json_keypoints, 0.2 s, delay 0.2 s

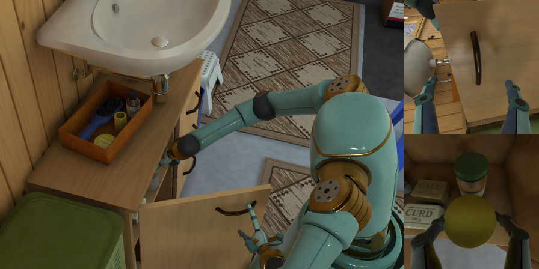R 617 -111 88, 71 9 -70, 13 -99 0, 56, tips 0 -36 97, 0 31 97. L 289 65 192, 62 -77 -12, 7 20 -98, 83, tips 0 50 96, 0 -49 97. Camera 283 780 1214, 13 -68 -72, -96 -26 7
{"right": {"points": [532.0, -122.3, 171.9, 611.8, -73.8, 87.5, 621.7, -149.0, 87.7], "thumb": [0.0, -36.0, 96.8], "index": [0.0, 30.8, 96.7]}, "left": {"points": [214.8, 157.8, 205.9, 293.0, 75.3, 141.4, 286.0, 54.4, 242.3], "thumb": [0.0, 49.6, 96.3], "index": [0.0, -49.1, 97.0]}}

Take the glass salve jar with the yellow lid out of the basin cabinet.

{"right": {"points": [497.6, -126.4, 185.9, 578.5, -85.3, 101.6, 586.5, -145.6, 101.8], "thumb": [0.0, -4.0, 89.8], "index": [0.0, -12.2, 77.7]}, "left": {"points": [234.4, 165.3, 226.9, 323.9, 88.7, 170.5, 291.2, 52.9, 261.6], "thumb": [0.0, 49.5, 96.3], "index": [0.0, -48.6, 96.7]}}
